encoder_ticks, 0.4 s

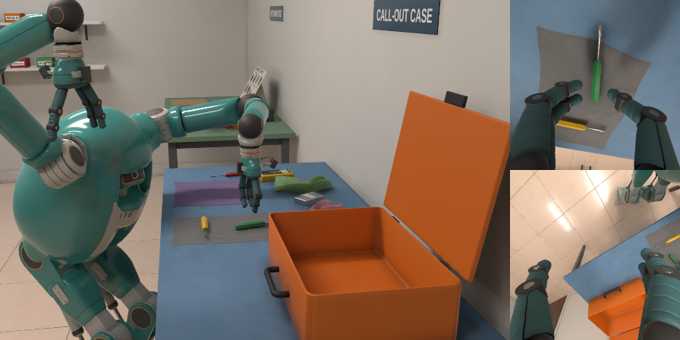R joints 61 147 -10 90 -38 113 98, 306 -426 1181, 0 0 -100, 0 100 0, 126, tips 0 -75 146, 12 74 147, -12 74 147. L joints 124 52 -79 98 -79 88 27, 509 59 873, 0 0 -100, 69 -73 0, 36, tips 0 27 145, 12 -26 147, -12 -26 147. Torso joints 345. Base. Camera 1117 -1382 1419, -37 89 -27, 92 38 -1
2743,3716,1934,3070,1620,3336,3163,126,0,-75,146,12,74,147,-12,74,147,3463,2635,1144,3162,1147,3054,2356,36,0,27,145,12,-26,147,-12,-26,147,345,0,0,2048

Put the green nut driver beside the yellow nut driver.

2743,3716,1933,3070,1620,3336,3163,126,0,-75,146,12,74,147,-12,74,147,3428,2621,1128,3165,1110,3023,2349,36,0,27,145,12,-26,147,-12,-26,147,345,0,0,2048
